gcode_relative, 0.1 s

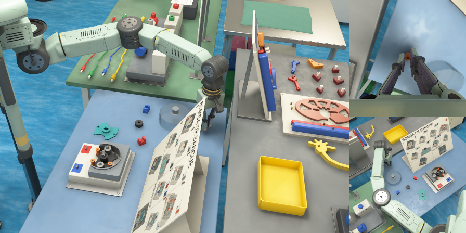R 711 -435 36, -1 0 -100, -99 16 1, 12. Base. Camera 41 -1254 975, 41 63 -66, 86 -50 6

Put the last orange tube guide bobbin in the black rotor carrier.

G91 G1 X-4.7 Y2.5 Z15.0 A0.0 B0.0 C2.0 S0.0
